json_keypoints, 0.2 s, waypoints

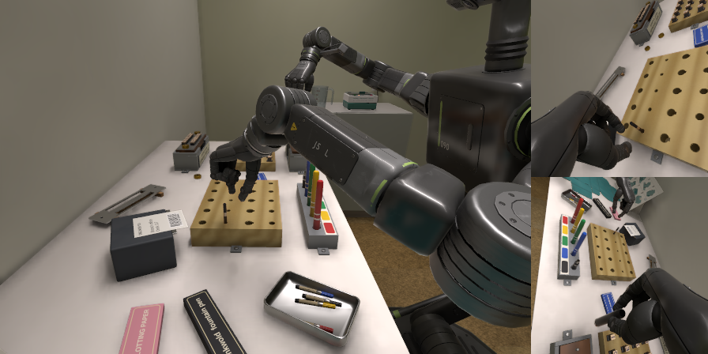R 413 -349 242, 0 0 -100, 57 82 0, 2, tips 15 35 124, 16 58 126, 6 45 63, -10 43 56, -22 42 51. L 582 94 142, 12 -8 -99, -72 68 -14, 6, tips 15 -31 124, 15 -62 126, 6 -43 74, -10 -40 66, -22 -39 59. Base. Camera 522 641 402, 1 -92 -39, -100 -1 1
{"right": {"points": [412.3, -349.2, 361.6, 406.7, -358.3, 241.5, 419.0, -340.3, 241.6], "thumb": [15.4, 34.5, 124.2], "index": [15.8, 57.7, 126.0], "middle": [6.4, 45.0, 62.7], "ring": [-10.2, 43.2, 56.0], "little": [-22.0, 42.0, 50.8]}, "left": {"points": [568.1, 103.9, 260.5, 572.8, 103.0, 139.9, 591.6, 85.1, 143.6], "thumb": [14.8, -31.4, 124.4], "index": [15.3, -61.9, 125.9], "middle": [5.8, -43.5, 74.2], "ring": [-9.6, -40.0, 65.9], "little": [-21.6, -39.3, 59.2]}, "base": [0.0, 0.0, 0.000]}

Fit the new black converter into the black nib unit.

{"right": {"points": [412.5, -349.9, 361.3, 407.3, -358.1, 241.2, 418.7, -341.7, 241.3], "thumb": [17.0, 45.9, 120.5], "index": [18.2, 45.4, 121.9], "middle": [6.4, 45.0, 62.6], "ring": [-10.7, 42.7, 55.9], "little": [-21.6, 42.0, 50.7]}, "left": {"points": [599.3, 72.4, 249.7, 599.0, 74.0, 129.0, 618.5, 56.4, 131.6], "thumb": [14.8, -30.9, 124.5], "index": [15.0, -61.8, 125.8], "middle": [5.7, -43.5, 74.3], "ring": [-9.6, -40.1, 66.0], "little": [-21.4, -39.3, 59.2]}, "base": [0.0, -0.1, 0.000]}
